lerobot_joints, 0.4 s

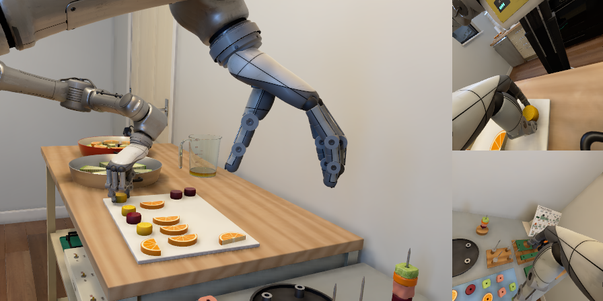R joints -5 95 25 89 -110 83 -139, 502 -663 272, 0 0 -100, 71 -71 0, 104, tips 9 -10 133, 25 112 135, 7 113 135, -11 113 131. L joints 69 39 -69 106 113 -78 -73, 490 29 29, 0 0 -100, 84 54 0, 19, tips 14 -26 134, 16 -74 136, 7 -47 80, -11 -43 71. Torso joints 715. Base. Camera 187 -1065 385, 49 85 -19, 87 -49 7
{"right_j1.pos": -5.0, "right_j2.pos": 94.9, "right_j3.pos": 25.1, "right_j4.pos": 88.7, "right_j5.pos": -110.2, "right_j6.pos": 82.6, "right_j7.pos": -138.6, "right_grip.pos": 100, "right_thumb_x.pos": 8.8, "right_thumb_y.pos": -10.0, "right_thumb_z.pos": 133.1, "right_index_x.pos": 24.9, "right_index_y.pos": 112.3, "right_index_z.pos": 134.9, "right_middle_x.pos": 6.5, "right_middle_y.pos": 112.7, "right_middle_z.pos": 135.3, "right_ring_x.pos": -11.4, "right_ring_y.pos": 113.1, "right_ring_z.pos": 131.3, "left_j1.pos": 69.2, "left_j2.pos": 39.2, "left_j3.pos": -68.8, "left_j4.pos": 105.8, "left_j5.pos": 112.8, "left_j6.pos": -77.9, "left_j7.pos": -73.1, "left_grip.pos": 18, "left_thumb_x.pos": 14.5, "left_thumb_y.pos": -25.5, "left_thumb_z.pos": 134.0, "left_index_x.pos": 16.5, "left_index_y.pos": -73.9, "left_index_z.pos": 135.7, "left_middle_x.pos": 6.6, "left_middle_y.pos": -46.8, "left_middle_z.pos": 79.7, "left_ring_x.pos": -10.8, "left_ring_y.pos": -43.4, "left_ring_z.pos": 70.9, "t1.pos": 714.7, "forward.pos": 0.0, "left.pos": 0.0, "turn_left.pos": 0.0}

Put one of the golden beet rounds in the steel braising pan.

{"right_j1.pos": -5.1, "right_j2.pos": 94.9, "right_j3.pos": 25.3, "right_j4.pos": 88.8, "right_j5.pos": -110.3, "right_j6.pos": 82.6, "right_j7.pos": -138.6, "right_grip.pos": 100, "right_thumb_x.pos": 8.8, "right_thumb_y.pos": -9.9, "right_thumb_z.pos": 133.1, "right_index_x.pos": 24.9, "right_index_y.pos": 112.2, "right_index_z.pos": 134.9, "right_middle_x.pos": 6.5, "right_middle_y.pos": 112.7, "right_middle_z.pos": 135.4, "right_ring_x.pos": -11.4, "right_ring_y.pos": 113.0, "right_ring_z.pos": 131.4, "left_j1.pos": 72.0, "left_j2.pos": 43.0, "left_j3.pos": -66.5, "left_j4.pos": 109.2, "left_j5.pos": 116.3, "left_j6.pos": -77.3, "left_j7.pos": -68.0, "left_grip.pos": 2, "left_thumb_x.pos": 15.5, "left_thumb_y.pos": -37.5, "left_thumb_z.pos": 131.0, "left_index_x.pos": 17.5, "left_index_y.pos": -62.9, "left_index_z.pos": 132.7, "left_middle_x.pos": 6.7, "left_middle_y.pos": -46.9, "left_middle_z.pos": 75.3, "left_ring_x.pos": -10.8, "left_ring_y.pos": -43.5, "left_ring_z.pos": 65.7, "t1.pos": 715.6, "forward.pos": -0.1, "left.pos": 0.2, "turn_left.pos": 0.0}
